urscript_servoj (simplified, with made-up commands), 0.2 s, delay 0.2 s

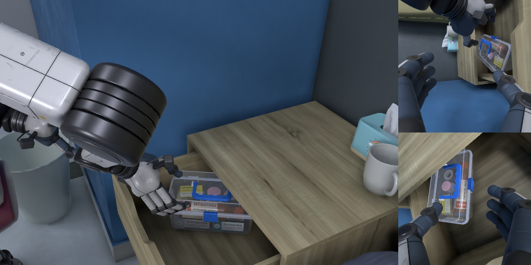R joints 107 41 50 113 -4 67 62, 624 -210 200, 70 -1 -71, -37 -85 -36, 69, tips 0 -44 145, 23 43 147, 0 43 147, -23 43 147. L joints 1 1 142 119 -33 13 -168, 474 -68 307, 84 -49 -25, -22 12 -97, 91, tips 0 55 145, 23 -54 147, 0 -54 147, -23 -54 147. Torso joints 10. Camera 375 -835 807, 37 75 -55, 90 -44 0
right: servoj([1.8677, 0.7129, 0.8756, 1.9724, -0.0672, 1.1689, 1.0817])
right: rq_move(115)
right: set_thumb([0.000, -0.044, 0.145])
right: set_index([0.023, 0.043, 0.147])
right: set_middle([0.000, 0.043, 0.147])
right: set_ring([-0.023, 0.043, 0.147])
left: servoj([0.0234, 0.0119, 2.4809, 2.0733, -0.5723, 0.2228, -2.9292])
left: rq_move(70)
left: set_thumb([0.000, 0.055, 0.145])
left: set_index([0.023, -0.054, 0.147])
left: set_middle([0.000, -0.054, 0.147])
left: set_ring([-0.023, -0.054, 0.147])
set_torso([0.010])

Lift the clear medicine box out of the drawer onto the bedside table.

right: servoj([1.8177, 0.6405, 0.8901, 1.7966, -0.0706, 1.0749, 1.1116])
right: rq_move(113)
right: set_thumb([0.000, -0.045, 0.145])
right: set_index([0.023, 0.044, 0.147])
right: set_middle([0.000, 0.044, 0.147])
right: set_ring([-0.023, 0.044, 0.147])
left: servoj([0.0241, 0.0126, 2.4805, 2.0736, -0.5714, 0.2232, -2.9290])
left: rq_move(68)
left: set_thumb([0.000, 0.056, 0.145])
